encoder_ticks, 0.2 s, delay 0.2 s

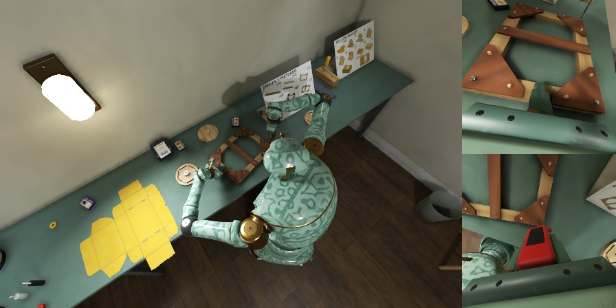R joints 117 79 -86 138 -120 125 -1, 354 -316 965, 0 -2 -100, 29 -96 2, 42. L joints 84 32 -90 92 -81 50 -69, 509 -13 813, -8 -76 -64, -99 11 -2, 0. Torso joints 221. Base. Camera 20 371 1999, 37 -36 -86, -79 -61 -9
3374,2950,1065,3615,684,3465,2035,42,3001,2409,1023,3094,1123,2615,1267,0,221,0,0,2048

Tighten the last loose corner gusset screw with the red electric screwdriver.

3368,2955,1062,3620,678,3453,2040,32,3001,2406,1020,3091,1121,2616,1269,0,221,0,0,2048
